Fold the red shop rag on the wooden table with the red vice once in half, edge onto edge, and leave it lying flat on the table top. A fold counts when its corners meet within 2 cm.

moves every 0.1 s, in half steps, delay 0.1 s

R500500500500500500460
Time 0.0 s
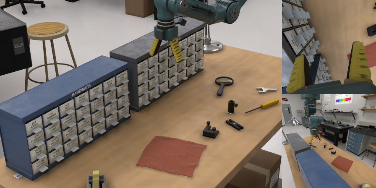C527 R519683672500600500579500438092e582648707

R502502488500502500460
R506508467500506500460
R506514445500508500462
R508518428500510500500
R507524416498514500500
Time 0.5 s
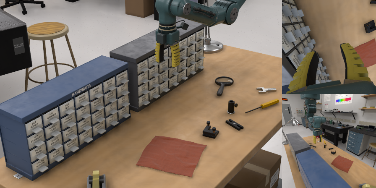C527 R521686661500600501575500434044e579648703

R502532411498516500500
R496538414500516500500
R489542421498514500500
R487540433498512500500
R489532449498510500500
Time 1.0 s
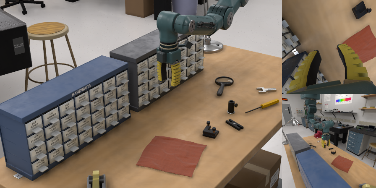C527 R519696639500600501565500424043e572649691

R494520469
R496510488
hold
hold
hold
B505500500
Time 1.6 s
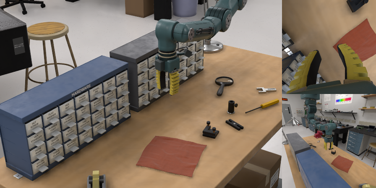C527 R519699635500600500564500423043e571650688

B519500500
B533500500
B540499500
B536499500
B522500500
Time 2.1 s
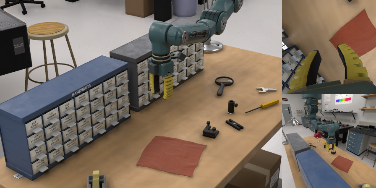C527 R509699624500600500564500423043e561650676

R504500501
hold
hold
hold
hold
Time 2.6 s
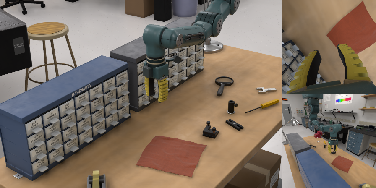C527 R508698622500600500564500423043e560650674

hold
hold
R500508500e500508500
R500520500e500520500
R500534500e500534500
R500544500e500542500
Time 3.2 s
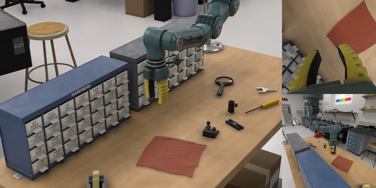C527 R508703622500600500564500423043e560654674

R500554500e500546502
R500552500e500544502
R500544500e500542500
R500538500e500542500
R500538500e500542500
